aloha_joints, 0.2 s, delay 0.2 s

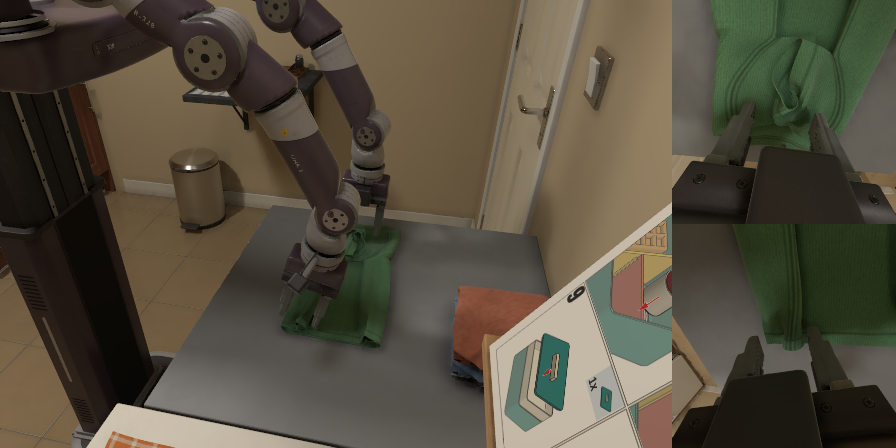R joints -5 99 16 38 0 44 -85, 442 -158 839, -28 -3 -96, 96 -1 -28, 50. L joints -9 99 10 40 -1 34 -81, 507 118 850, -6 1 -100, -100 1 6, 60. Torso joints 977. Base. Camera 618 -762 1424, -16 83 -54, 98 19 1
[-0.161, 1.730, 0.179, 0.696, -0.009, 0.595, -1.414, 0.64, -0.083, 1.726, 0.276, 0.655, -0.006, 0.769, -1.477, 0.53, 0.977, 0.000, 0.000, 0.000]

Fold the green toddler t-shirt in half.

[-0.158, 1.724, 0.182, 0.701, -0.005, 0.592, -1.419, 0.64, -0.084, 1.722, 0.276, 0.656, -0.006, 0.771, -1.478, 0.53, 0.977, 0.000, 0.000, 0.000]
